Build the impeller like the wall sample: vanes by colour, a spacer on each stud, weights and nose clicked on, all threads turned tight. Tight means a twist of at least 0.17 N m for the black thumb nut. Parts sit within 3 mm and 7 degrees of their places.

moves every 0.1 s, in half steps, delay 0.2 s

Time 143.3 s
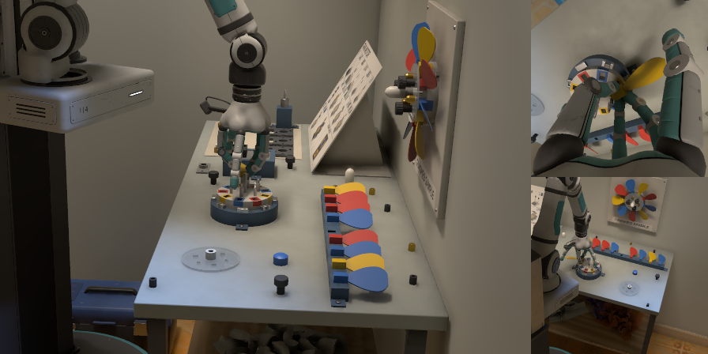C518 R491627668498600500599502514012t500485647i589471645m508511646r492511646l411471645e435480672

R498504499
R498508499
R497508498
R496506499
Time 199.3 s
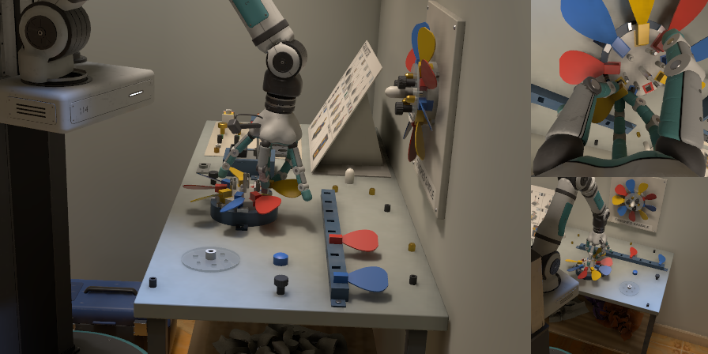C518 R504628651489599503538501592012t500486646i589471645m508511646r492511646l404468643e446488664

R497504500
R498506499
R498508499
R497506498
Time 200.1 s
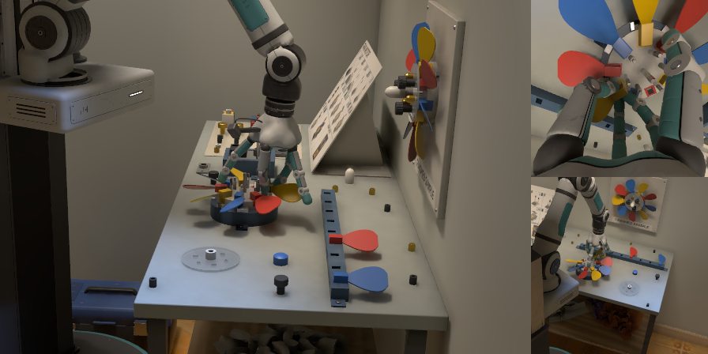C518 R504630651490599502537502593012t500485646i589471645m508511645r492511646l404468643e447489664

R497504500t499509495m499493496r502492496l497499498
R497510500t500503499m500497499r501497499l499500499
R498510499t500499500m500501500r500501500l499500500
R498506499r499501500
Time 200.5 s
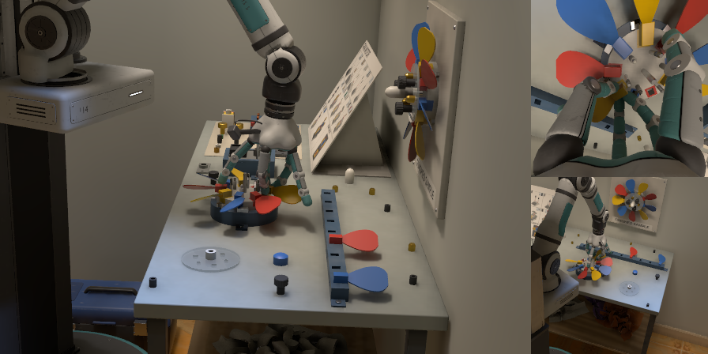C518 R504631651490599502537502593013t500485646i589471645m508511645r492511646l405469643e448490663

R498500499t500500499m501501500
R498492499t500500499r499501500
R498478499t500497500i503499499m503503500r497503500l498499499
R496468499t500495500i510497495m503504500r496504500l493498495
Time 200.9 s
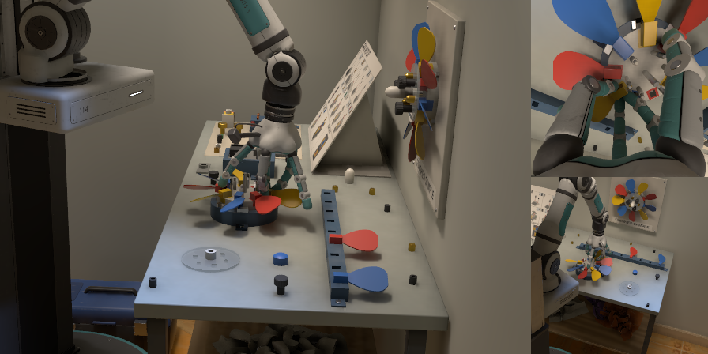C518 R505632651490599502537502593016t500483646i589471645m509513646r491513646l404469642e448490663

R496466499i513496492m503504500l491497494
R498470496i513496492m502503501r498503501l491497493
R502482487i512496491l494498495
R509492472500498500500i510496492m501501501l494498495
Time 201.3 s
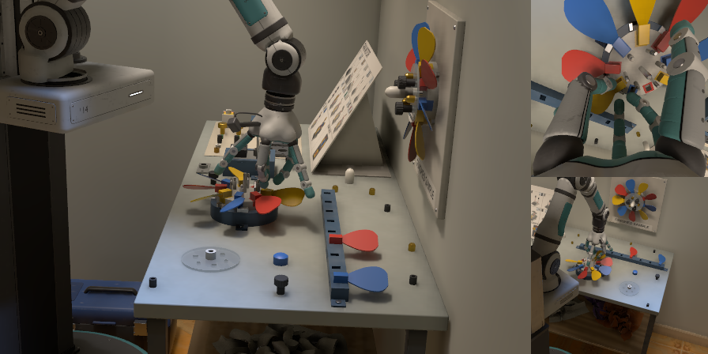C518 R504625651490599502537502593026t500478646i602467638m512517646r487517646l396466637e444487664

R518498446500494500500i504498496l494498494
R525498422501490498500i504499497
R530500403501488498500i503499497l497499497
R534498391500486500500
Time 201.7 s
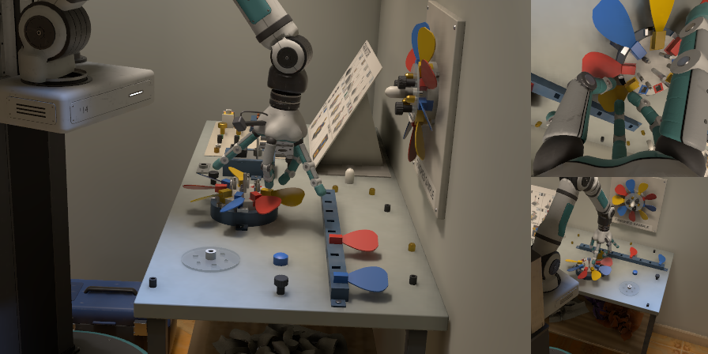C518 R509625640490599502533502594028t500478646i610464632m513518647r487517647l391464632e446489659

R536498387500486500500i502499498
R536498387500488500500i503499497l496499496
R535498389500488500500
R535498389500486500500
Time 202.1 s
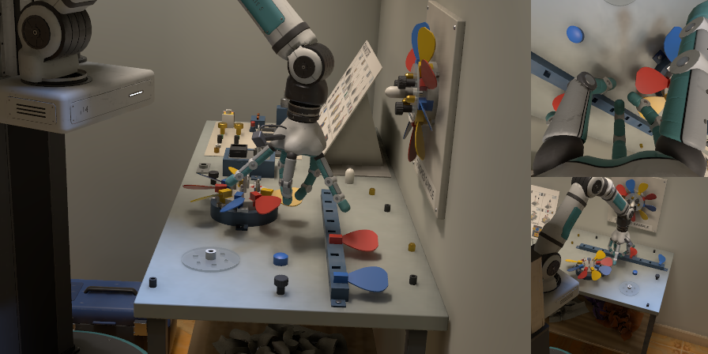C518 R517625616489599502524501597028t500478646i611464631m513518647r487517647l390464631e452498648

R536498387498486499500
R536500387500488497500
R535500389501488498500
R535498392500486500500
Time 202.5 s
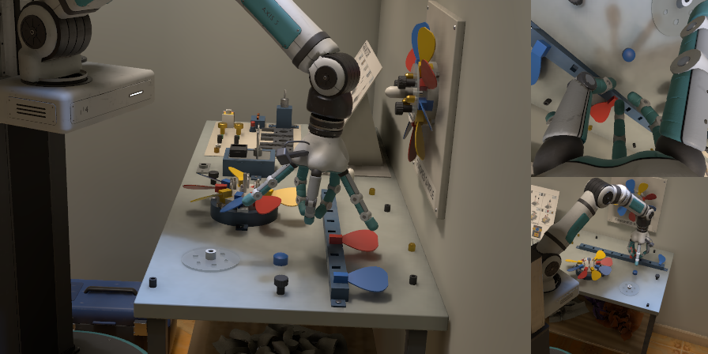C518 R525625592489599501514500599028t500478646i611464631m513518647r487517647l389464631e457510636

R531498404498488499500
R526498417498490499500
R521508438498494499500
R514524458498496499500
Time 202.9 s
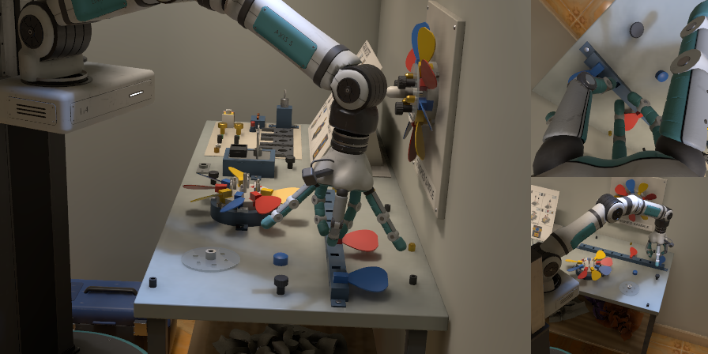C518 R532625571489599501505499600028t500478646i611464631m513518647r487517647l389464631e461529626

R507542478
R503556492
R500550500
R499532502
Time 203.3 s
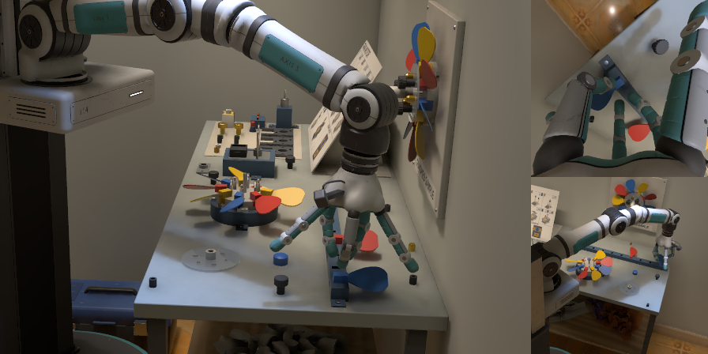C518 R535634565489599501503500600028t500478646i611464631m513518647r487517647l389464631e463544623

R497514500
R497504500
hold
hold
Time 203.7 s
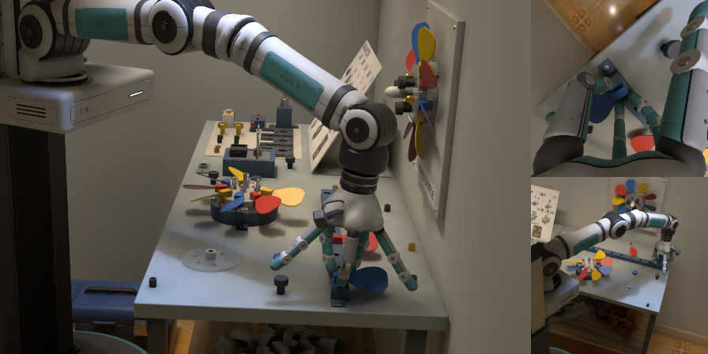C518 R535638564489599500503500600028t500478646i611464631m513518647r487518646l390464631e463546623

Rt500502500m499498500r501498500l498499498
Rt500504500m497496500r503496500
Rm497495499
Rt500504500m497495499r503496500
Rt500504500m497496500r503496500
Rt500504500m497496500
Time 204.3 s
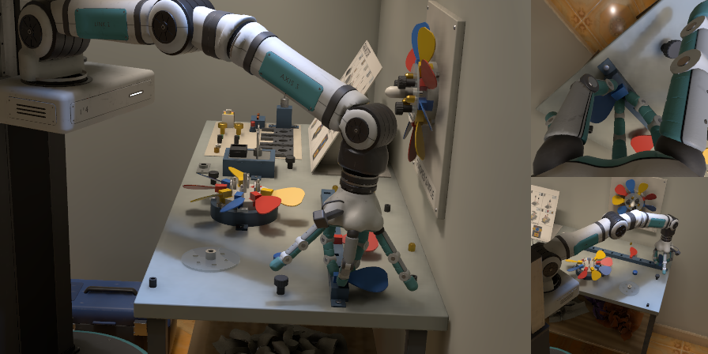C518 R535638565489599501503500600017t500483646i611464631m509513646r491513646l389464631e463546623

Rt500501500m500499500r500499500
Rt500505497i500500499m497496497r503496497l499500499
Rt500510494i497501502m495492494r505493495l502501502
Rt500512493i495502505m494491493r506491494l506502505
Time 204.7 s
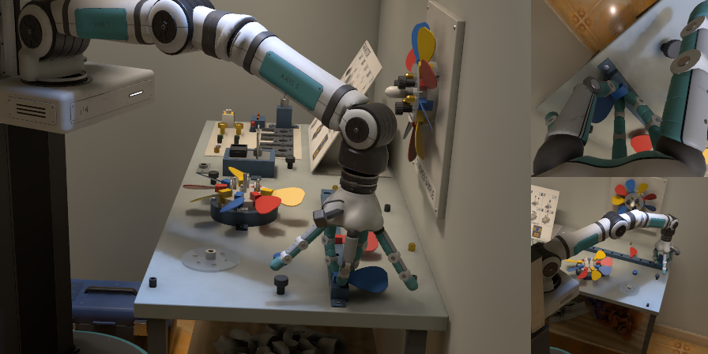C518 R535638565489599501503500600014t500485646i610464632m508512647r492512646l390464631e463546623

Ri495502504l507502506
Ri496501503m495491495l507502505
Ri496501503m495491495r505491495l506502504
Ri495502504l504502503
